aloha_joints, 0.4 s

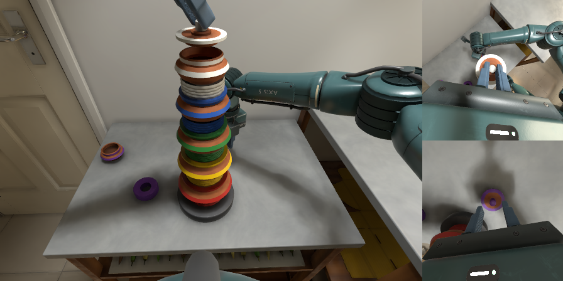R joints 92 12 -106 64 -83 75 -158, 563 -55 61, 3 2 -100, 50 -87 0, 42. L joints 123 30 -80 98 111 -77 22, 429 1 434, 34 -47 -81, -81 -58 0, 15. Torso joints 257. Base. Camera 113 -3 492, 74 -3 -67, -4 -100 0
[2.151, 0.524, -1.392, 1.714, 1.937, -1.346, 0.379, 0.13, 1.597, 0.208, -1.846, 1.122, -1.443, 1.307, -2.764, 0.38, 0.257, 0.000, 0.000, 0.000]

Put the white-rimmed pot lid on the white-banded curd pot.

[2.133, 0.539, -1.398, 1.753, 1.918, -1.326, 0.394, 0.00, 1.597, 0.208, -1.846, 1.122, -1.443, 1.307, -2.764, 0.38, 0.257, 0.000, 0.000, 0.000]
